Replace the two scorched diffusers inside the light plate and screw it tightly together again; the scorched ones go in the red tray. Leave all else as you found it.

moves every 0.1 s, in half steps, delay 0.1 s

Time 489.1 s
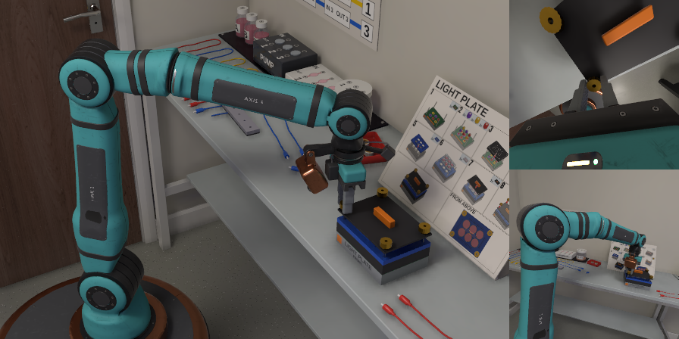C534 R544749588500600500510500401024

R498498502500518500500
hold
hold
R498498502500498500510
R498498502500486500500
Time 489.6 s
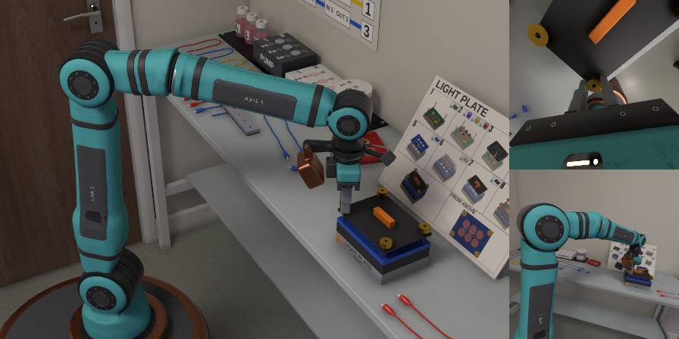C534 R544749588500600500496500400025

R498498502500466500500
R498498500500432500500
R498498500500400500500
R498496500500380500500
R497496501500374500500
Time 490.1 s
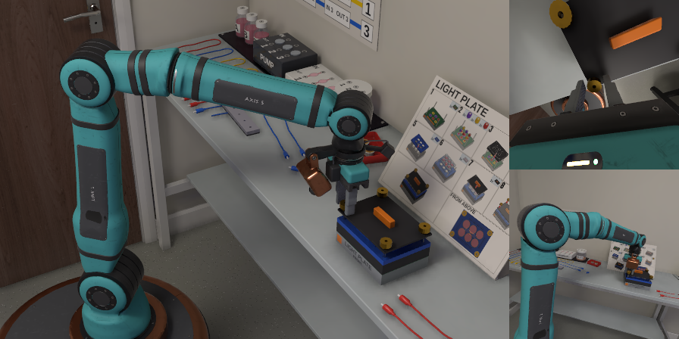C534 R544749588500600500543500410034

R496496502501374498500
R496498502501374499500
R498498501499374498500
R498498501499374498500
R498498502500374498500
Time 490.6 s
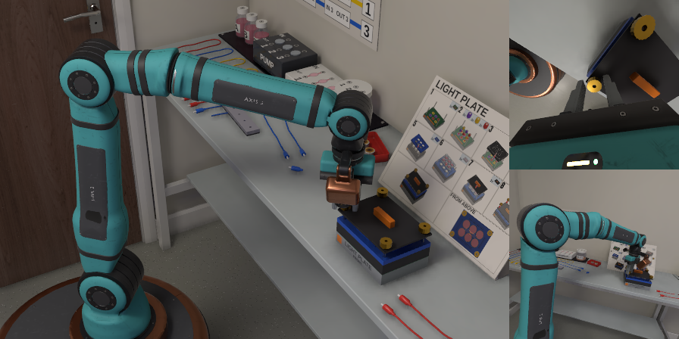C534 R544749588500600500599500489034

R496496500500374500500
R498496502500374500500
R497498501500374500500
R497498501500374500500
R497498500501374499500
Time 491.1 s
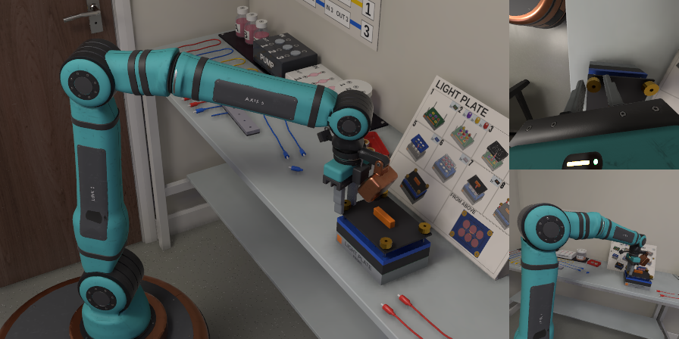C534 R544749589500600500562500579034

R498496501502374499500
R498496501499374498500
R496496501500374498500
R496498502500374500500
R498498501500374500500
